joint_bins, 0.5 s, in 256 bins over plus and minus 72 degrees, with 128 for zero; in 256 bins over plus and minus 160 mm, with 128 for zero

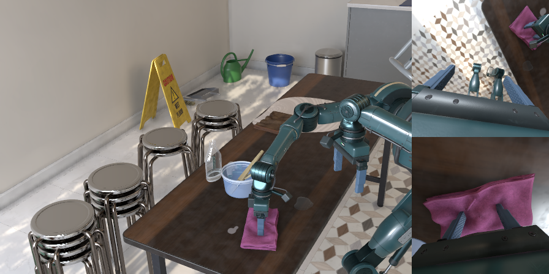R joints 89 10 -108 54 -81 74 -113, 586 -84 769, 1 -1 -100, 40 92 0, 70. L joints 124 39 -96 98 -62 101 -119, 421 162 1069, 0 0 -100, 0 -100 0, 110. Torso joints 294. Camera 1037 1210 1800, -19 -87 -45, -97 23 -5

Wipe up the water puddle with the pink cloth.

134 147 124 168 122 123 157 162 128 128 128 128 128 128 128 255 128
